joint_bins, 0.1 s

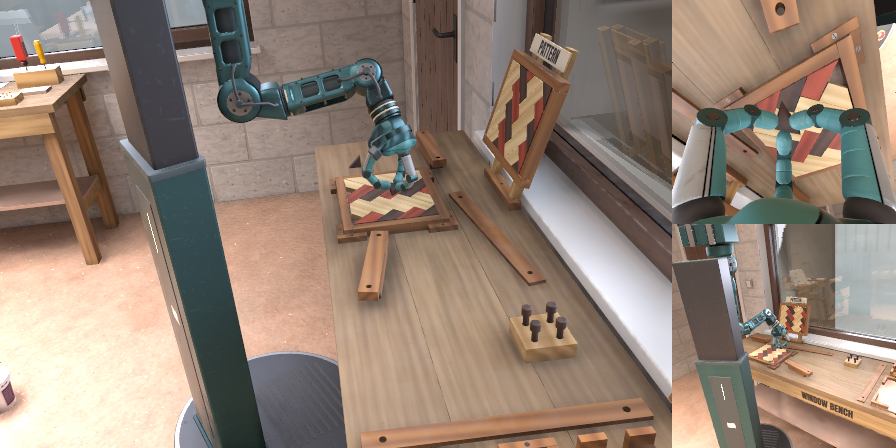R joints 25 -8 107 -35 -79 -118, 313 -177 893, 0 -1 -100, -7 100 -1, 16, tips 0 -17 136, 14 8 136, -14 8 136. Torso joints 824. Base. Camera -354 -1180 1479, 40 78 -48, 86 -50 -10

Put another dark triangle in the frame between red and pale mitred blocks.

107 123 133 123 115 145 23 128 128 128 128 128 128 128 128 128 128 128 128 128
